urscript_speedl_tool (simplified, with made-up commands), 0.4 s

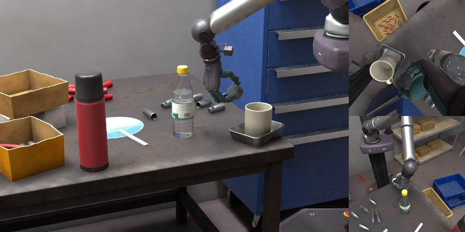R 182 582 1807, 68 55 48, -45 84 -31, 41, tips 16 19 124, 20 77 125, 3 74 125, -13 69 122, -27 71 110. Camera 737, -1 35 94, 100 1 0

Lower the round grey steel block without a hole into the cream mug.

speedl(in_tool([0.132, -0.004, -0.032, 0.48, 0.00, 0.00]), a=5)
rq_move(184)
set_thumb([-0.002, -0.001, 0.003])
set_index([0.002, -0.001, 0.002])
set_middle([0.001, -0.003, -0.002])
set_ring([0.000, 0.000, 0.000])
set_little([0.000, 0.000, 0.000])
